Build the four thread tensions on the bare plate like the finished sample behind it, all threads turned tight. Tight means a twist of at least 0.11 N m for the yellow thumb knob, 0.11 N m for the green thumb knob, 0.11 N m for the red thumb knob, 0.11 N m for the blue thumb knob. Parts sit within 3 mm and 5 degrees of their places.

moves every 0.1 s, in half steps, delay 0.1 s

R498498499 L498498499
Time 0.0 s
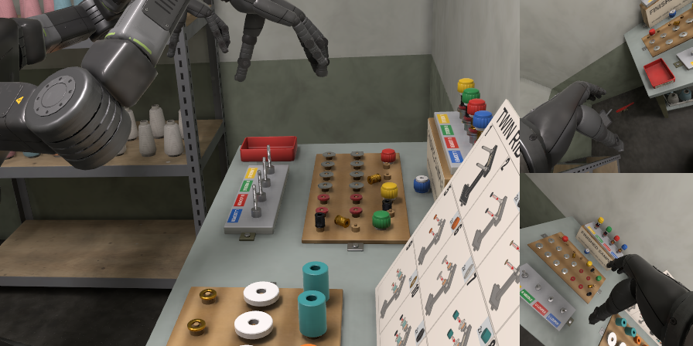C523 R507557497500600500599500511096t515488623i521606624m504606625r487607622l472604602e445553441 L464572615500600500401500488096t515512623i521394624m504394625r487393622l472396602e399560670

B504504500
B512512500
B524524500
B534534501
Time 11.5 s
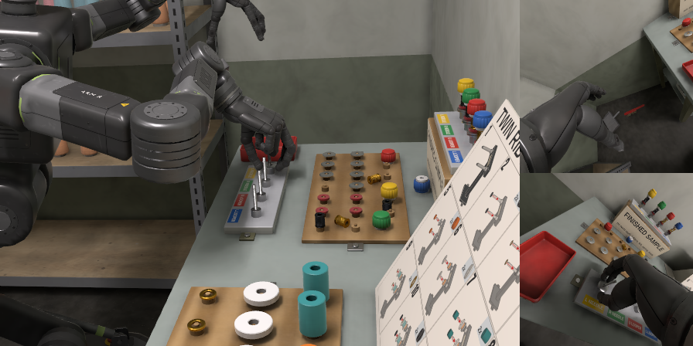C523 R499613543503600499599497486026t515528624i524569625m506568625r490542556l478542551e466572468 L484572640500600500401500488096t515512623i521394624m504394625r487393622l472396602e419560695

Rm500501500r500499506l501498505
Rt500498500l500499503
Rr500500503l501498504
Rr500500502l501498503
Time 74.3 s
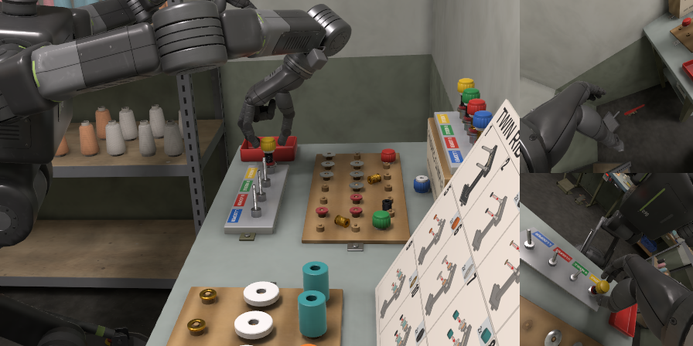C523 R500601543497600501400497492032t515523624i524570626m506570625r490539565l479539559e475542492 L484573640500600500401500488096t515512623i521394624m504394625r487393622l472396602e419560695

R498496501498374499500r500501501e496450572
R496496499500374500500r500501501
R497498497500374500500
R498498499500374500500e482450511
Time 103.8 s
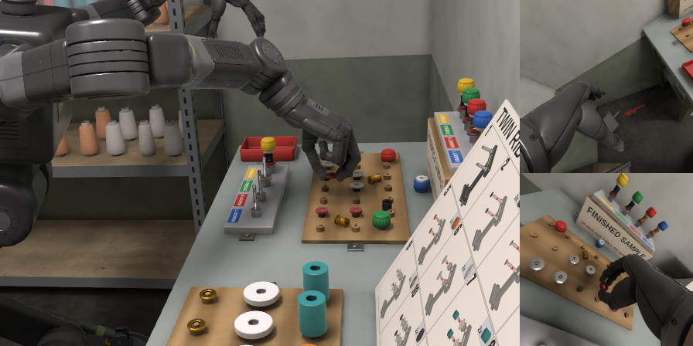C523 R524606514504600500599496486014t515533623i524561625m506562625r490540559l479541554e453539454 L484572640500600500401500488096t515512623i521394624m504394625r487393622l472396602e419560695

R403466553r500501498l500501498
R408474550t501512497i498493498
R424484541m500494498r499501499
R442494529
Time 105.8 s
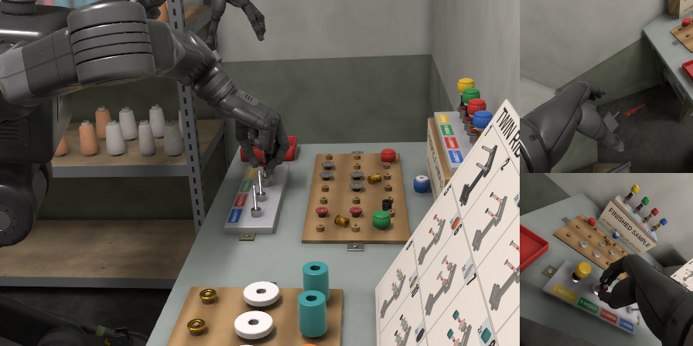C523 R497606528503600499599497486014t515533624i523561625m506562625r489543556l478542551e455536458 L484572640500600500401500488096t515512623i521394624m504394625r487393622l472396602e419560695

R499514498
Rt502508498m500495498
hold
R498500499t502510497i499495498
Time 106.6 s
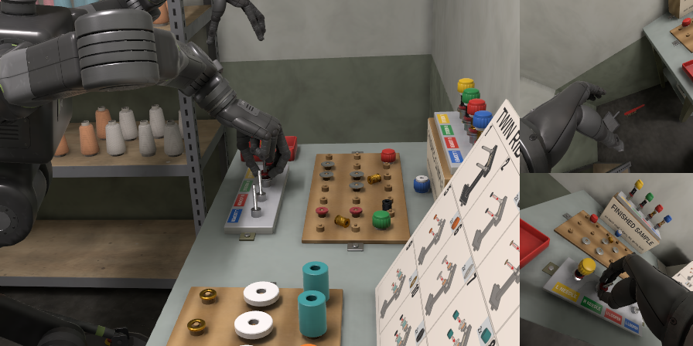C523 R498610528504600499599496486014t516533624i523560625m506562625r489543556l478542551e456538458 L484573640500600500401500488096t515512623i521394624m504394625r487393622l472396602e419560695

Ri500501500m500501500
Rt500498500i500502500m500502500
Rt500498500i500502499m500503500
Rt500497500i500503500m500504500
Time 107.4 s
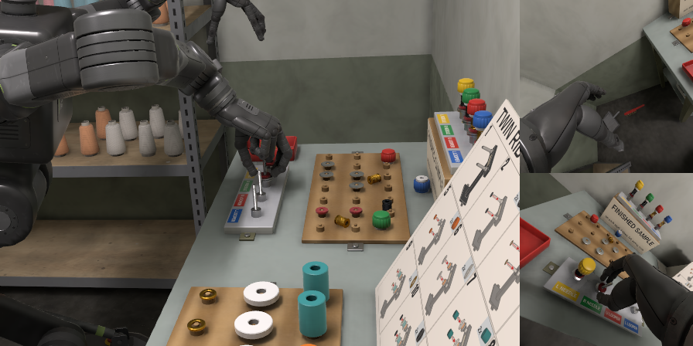C523 R497609528503600499599497486025t515527624i524566625m506567625r490543556l478542551e455537458 L484572640500600500401500488096t515512623i521394624m504394625r487393622l472396602e419560695

R517424487500498500500i500501500m500500501l501499503
R548446465500494500500r500500504l501498504
R580478445500490500500r500500502l501499503
R594504437500486500500r500500502
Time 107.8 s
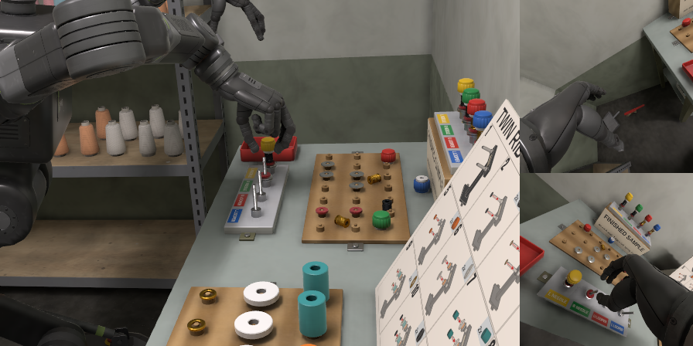C523 R501597526503600499599497487026t515526624i524567625m506568625r490541563l478540556e451533455 L484572640500600500401500488096t515512623i521394624m504394625r487393622l472396602e419560695

R597522434500484500500r500500502l500500502
R595530435501482498500r500500502e494526485
R595532435501482498500
R594530437499482498500r500499501
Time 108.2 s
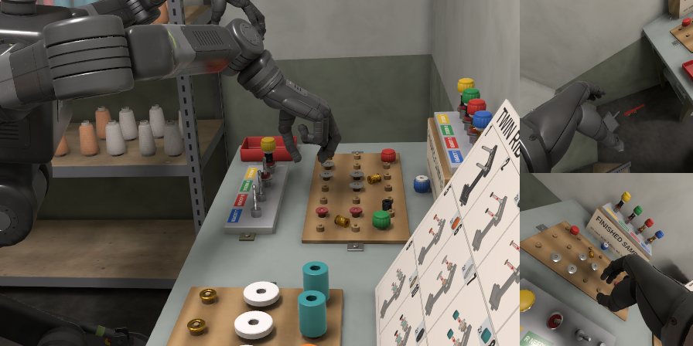C523 R520600514503600500600497497026t515526624i524567625m506568626r490541565l478539559e448538450 L484573640500600500401500488096t515512623i521394624m504394625r487393622l472396602e419560695

R591528440499484498500
R584526444499486498500
R569522453499490498500
R554516463499494498500
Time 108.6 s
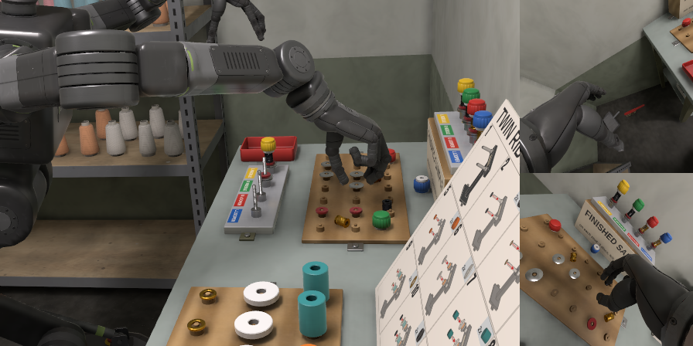C523 R538606502503600500600497508026t515526624i524567625m506568626r490540566l478539559e451542451 L484572640500600500401500488096t515512623i521394624m504394625r487393622l472396602e419560695

R537512477499496498500
R521506488
hold
R501498498
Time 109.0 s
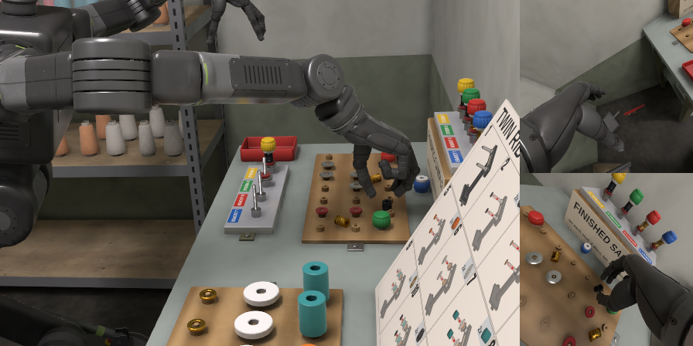C523 R546609497503600500599497512026t515526624i524567625m506568626r490540566l478539559e454545454 L484572640500600500401500488096t515512623i521394624m504394625r487393622l472396602e419560695

hold
hold
hold
R498508501t500502500i500499500m500498499
R498516501t500507499i499497500m500496499r500500498l501500499
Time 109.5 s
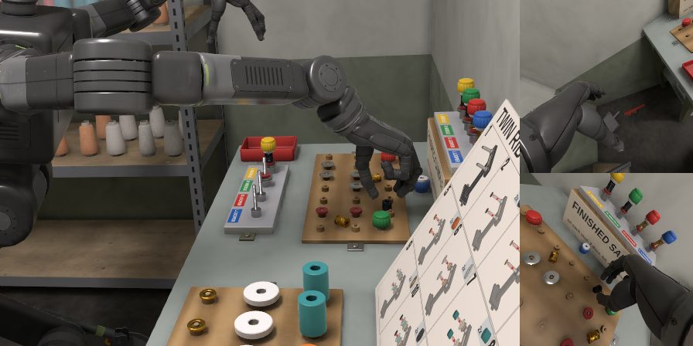C523 R547609496504600500599496512026t515526624i524567625m506568626r490540566l478539559e454545454 L484572640500600500401500488096t515512623i521394624m504394625r487393622l472396602e419560695

R498526501t500502500i500499500m500498500r501500500l501500500
R498526501t500499500m500501500
R498520501m500502500r500500501l500500501
R498512499m500501500
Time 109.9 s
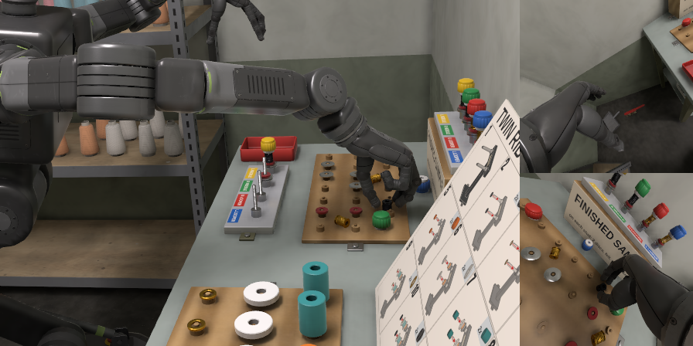C523 R547614497504600500599496512022t515528624i524566625m506566625r491540566l479539559e455546454 L484572640500600500401500488096t515512623i521394624m504394625r487393622l472396602e419560695

hold
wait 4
R499496502
hold
hold
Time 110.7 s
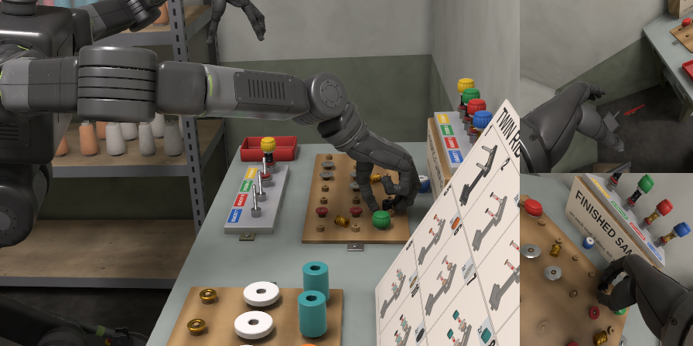C523 R547615496504600500599496512024t515527624i524566625m506566625r490540566l479539560e455547454 L484572640500600500401500488096t515512623i521394624m504394625r487393622l472396602e419560695

hold
Rt500502500i500498500m500498500
R498498501500502500500t500505500i500496500m500495500
Ri500495500
Rt500504500i500495500m500495500
Rt500504500i500495500m500495500
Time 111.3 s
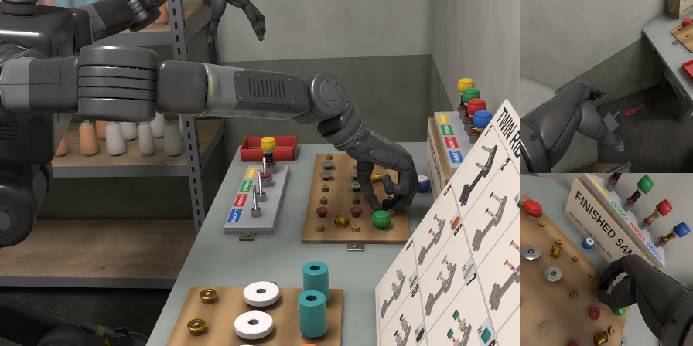C523 R547615497504600500599496511017t515531624i524563625m506562625r490540566l479539560e455547454 L484572640500600500401500488096t515512623i521394624m504394625r487393622l472396602e419560695

Ri500495500m500495500
Rt500504500i500495500m500495500
R498496499t500499500m500500499
R494488502t500505498i499498499m500497498r500500499l500500499
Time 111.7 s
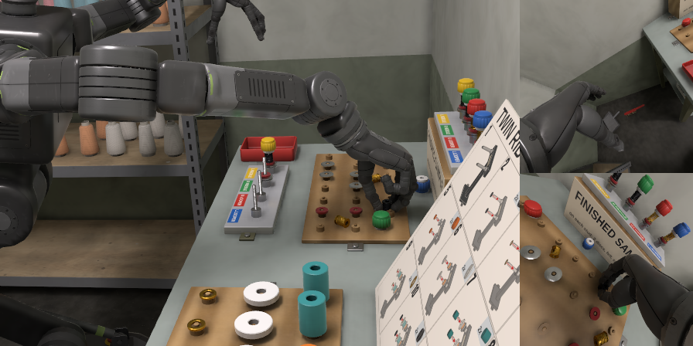C523 R547615497504600500599496511010t515533625i524558626m507559626r490540566l479539560e455547454 L484572640500600500401500488096t515512623i521394624m504394625r487393622l472396602e419560695

R489480505500498500500t501511496i499497498m499495497r500500497l500500497e493484498
R470474519502500499500t502516495i499496498m499493497l501500497
R447472532502504499500t501511497m499494498r500500497
R422472548500510500500t501507498m500496498r500500497l501501497
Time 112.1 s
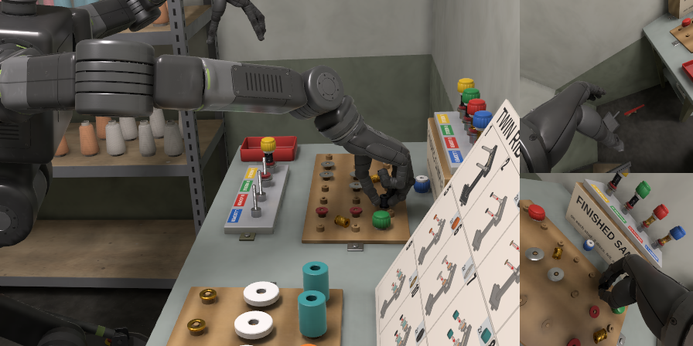C523 R545612498504600500599496511007t515536623i524557625m506558625r490540564l478539557e454545454 L484572640500600500401500488096t515512623i521394624m504394625r487393622l472396602e419559695

R409468558500514500500t501508498m500495498
R402466564500516500500t501510497i498494498r500500497
R399466567501518502500t501511497i498493498m500494498r500500497l500500498
R400466565501518502500t501512496l500500498
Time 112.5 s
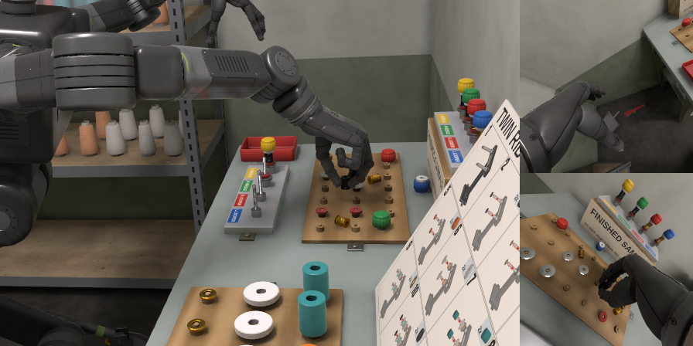C523 R529607508504600500600496503007t515536624i524557625m506557625r490540561l479540555e449542450 L484572640500600500401500488096t515512623i521394624m504394625r487393622l472396602e419560695

R400468565501518502500r500501497l500501498e508470519
R403468562498516501500l500501498e511462524
R411470557498514501500
R425476549501510502500
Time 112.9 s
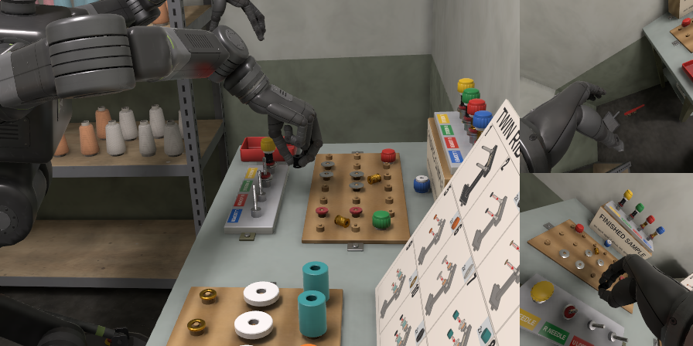C523 R510601520504600500600496491006t515536624i524557625m506557625r490541558l479541552e449536452 L484572640500600500401500488096t515512623i521394624m504394625r487393622l472396602e419560695

R442482538501508502500i499493497r500501499l500501499
R465492523
R481498512t500507498i499496498m500497498
Rr499502499
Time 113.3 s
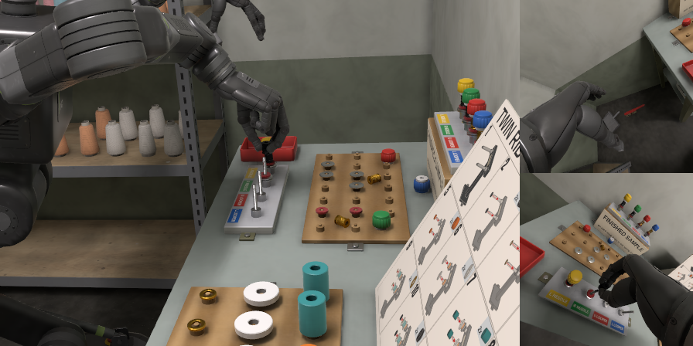C523 R498597528504600499599496486006t515536624i524557625m506557625r490541556l478542551e452532456 L484572640500600500401500488096t515512623i521394624m504394625r487393622l472396602e419560695

hold
hold
hold
hold
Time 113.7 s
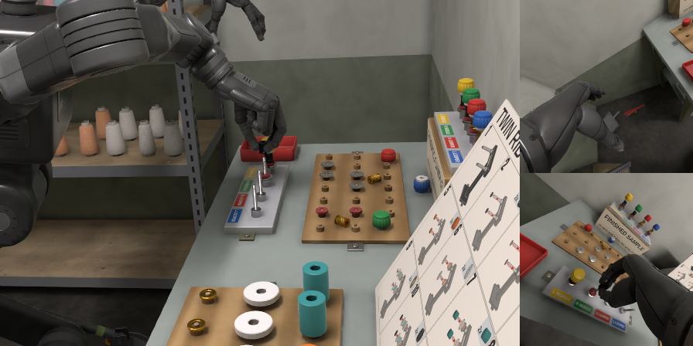C523 R497598528504600499599496486007t515535624i524557625m506558625r490543556l478542551e452532457 L484572640500600500401500488096t515512623i521394624m504394625r487393622l472396602e419560695

R499500498
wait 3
R498502499
R498506499
R498510499
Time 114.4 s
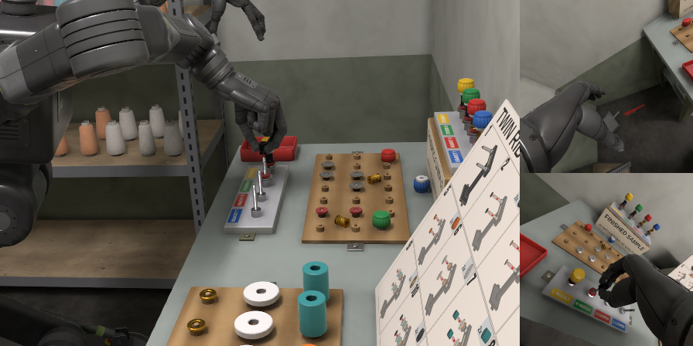C523 R498598528504600499599496486007t515535624i524557625m506558625r490543556l478542551e452532457 L484572640500600500401500488096t515512623i521394624m504394625r487393622l472396602e419560695

R498512501
R498518501
R498526501
R498532499
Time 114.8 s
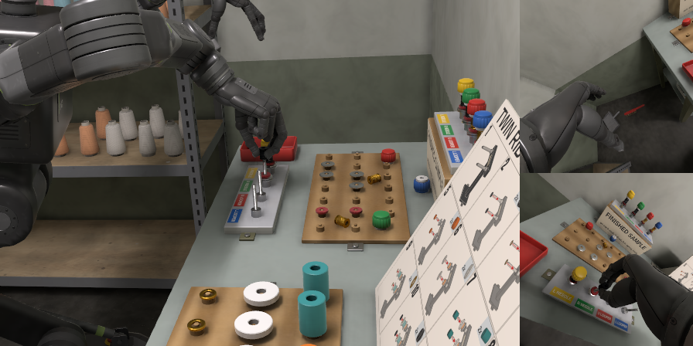C523 R498601528504600499599496486007t515535624i524557625m506558625r490543556l478542551e453533457 L484572640500600500401500488096t515512623i521394624m504394625r487393622l472396602e419560695

R498532499
R498524499
R498512501
hold
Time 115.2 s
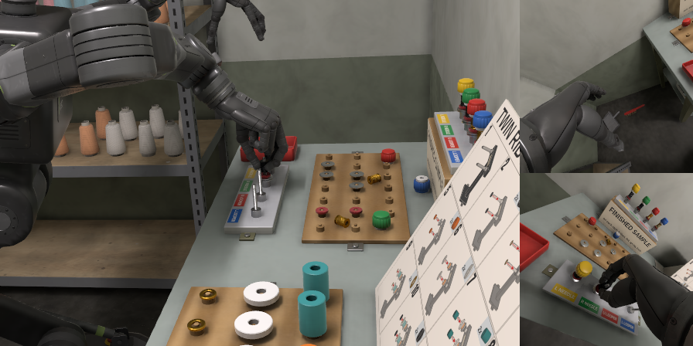C523 R497607528504600499599496486007t515535624i524557625m506558625r490543556l478542551e455536458 L484573640500600500401500488096t515512623i521394624m504394625r487393622l472396602e419560695

hold
R498498499
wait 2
Rt501504499i499498500m500498500
R500498500500502500500t500501500i500499500m500499500
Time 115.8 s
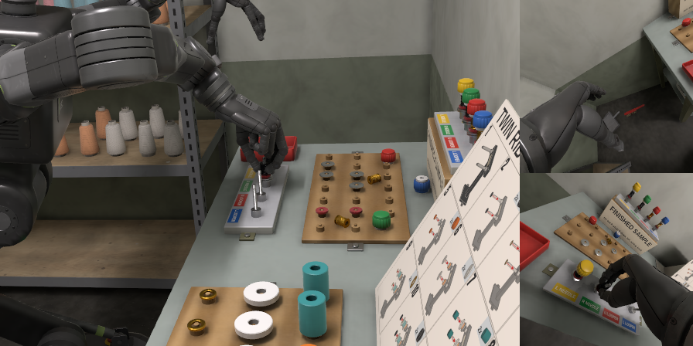C523 R497608528504600499599496486007t515535624i524557625m506558625r490543556l478542551e455537458 L484572640500600500401500488096t515512623i521394624m504394625r487393622l472396602e419560695

Rt500499500i500501500m500501500
Rt500498500i500501500m500502500
R498498499t500498500i500503500m500503500
R498496499t500497500i500503500m500503500
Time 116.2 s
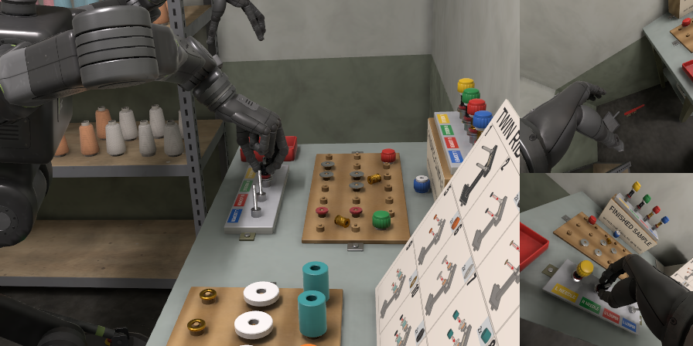C523 R498608528504600499599496485010t515534624i524558625m506559625r490543556l478542551e455537458 L484572640500600500401500488096t515512623i521394624m504394625r487393622l472396602e419560695

R498486499t500492500i500509500m500509500r500498504l500499503
R499474498500498500500t500489500i500512500m500512500r500499504
R511456486r500498507l501498506e480480487
R525448472500500500500i500506500l500499503
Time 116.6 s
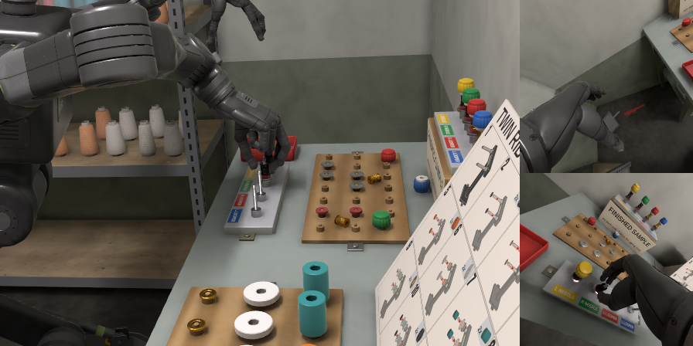C523 R497606528504600499599496485025t515527624i524567625m506567625r490541559l478541553e455536458 L484572640500600500401500488096t515512623i521394624m504394625r487393622l472396602e419560695

R547460449500502500500r500500504
R565486431500504500500r500500502l500500502
R580506418500506500500r500500502
R582516416t501499500
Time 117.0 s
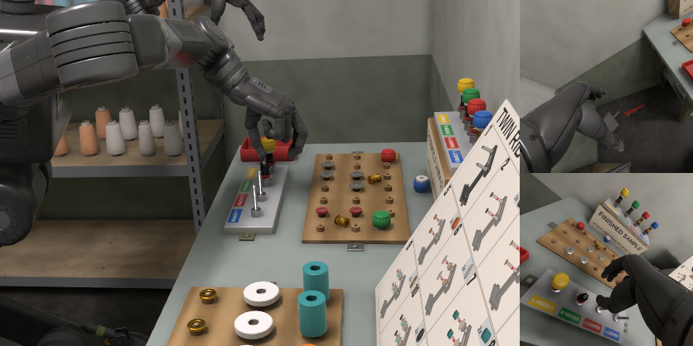C523 R506599520503600499599497485036t514522624i524572625m506573625r490541564l478540556e449535452 L484572640500600500401500488096t515512623i521394624m504394625r487393622l472396602e419560695

R580518418502504499500r500500502l501500501
R580518416501506498500l501500501e493516490
R578518419499506498500
R577516421499506498500l500499501
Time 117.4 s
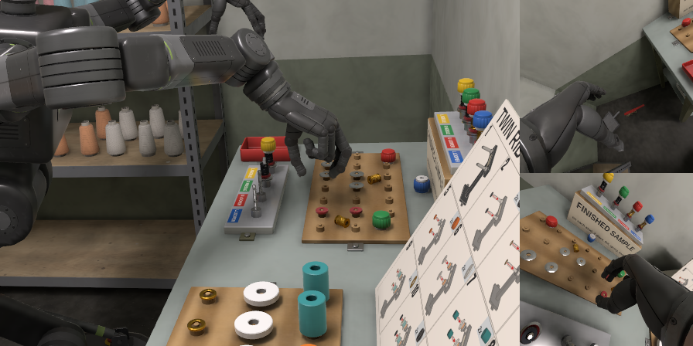C523 R522602504503600500598497481037t515521624i524572625m506573625r490541566l479540558e446540448 L484572640500600500401500488096t515512623i521394624m504394625r487393622l472396602e419560695

R572516427r500499500
R566514433499504498500
R551512447
R536506460
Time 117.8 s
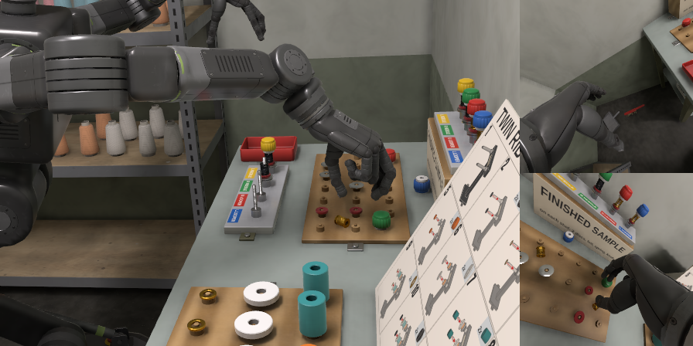C523 R536606490503600500598497478037t515521624i524572625m506573625r490540566l478539559e448542449 L484572640500600500401500488096t515512623i521394624m504394625r487393622l472396602e419560695

R520502477
R511500488
hold
R500498500500502500500
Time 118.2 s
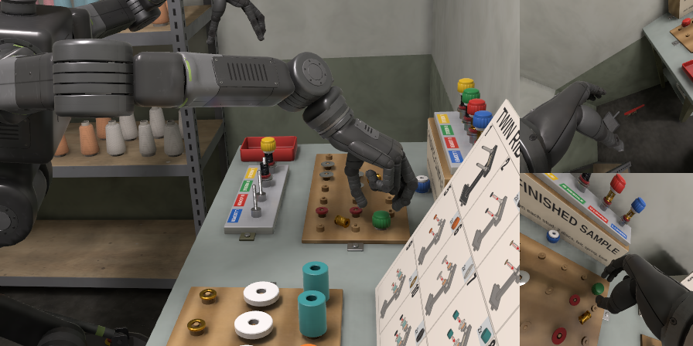C523 R542608484503600499597497478037t515521624i524572625m506573625r490540566l478539559e449544449 L484572640500600500401500488096t515512623i521394624m504394625r487393622l472396602e419560695

hold
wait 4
R498496501
hold
hold
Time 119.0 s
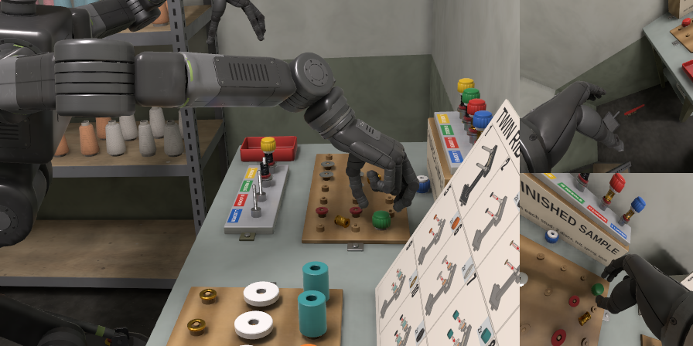C523 R542608484503600499597497477037t515521624i524572625m506573625r490540566l478539559e450544450 L484572640500600500401500488096t515512623i521394624m504394625r487393622l472396602e419560695

R496506501
R496516501
R496526501
R498526501
R498522501
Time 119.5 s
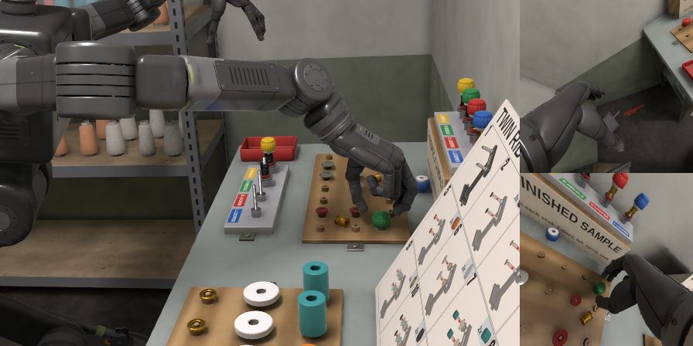C523 R542610484503600499597497477037t515521624i524572625m506573625r490540566l478539559e450545450 L484572640500600500401500488096t515512623i521394624m504394625r487393622l472396602e419560695

R499512498
hold
hold
hold
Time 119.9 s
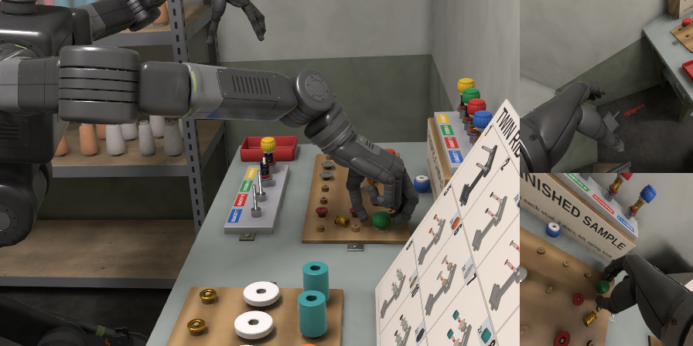C523 R542614484503600499597497477037t515521624i524572625m506573625r490540566l478539559e450546450 L484572640500600500401500488096t515512623i521394624m504394625r487393622l472396602e419560695

R498498501500498500500t500502500i500497500m500497500
Rt500508500i500491500m500492500
Rt500511500i500489500m500488500
R498496501t500502500i500499500m500499500
Rt500507499i499497499m500497499r500501498l501500499
